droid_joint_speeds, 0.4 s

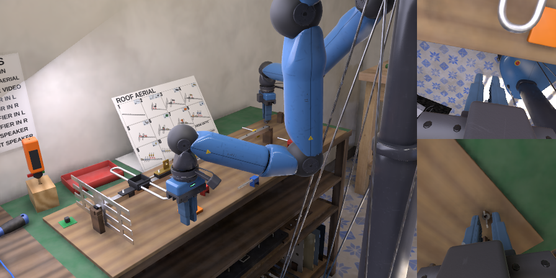R joints 21 39 46 0 -86 -79, 613 -423 43, 0 0 -100, 84 -54 0, 20. L joints 52 -12 123 0 -112 -53, 248 430 80, 0 0 -100, -1 -100 0, 14. Torso joints 740. Base. Camera -415 1010 666, 65 -66 -38, -72 -69 -4

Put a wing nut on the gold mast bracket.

[-0.01, 0.03, -0.11, -0.01, 0.08, 0.01, 0.79, 0.00, 0.00, 0.00, 0.00, 0.00, 0.00, 0.86, 0.000, 0.000, 0.000, 0.000]
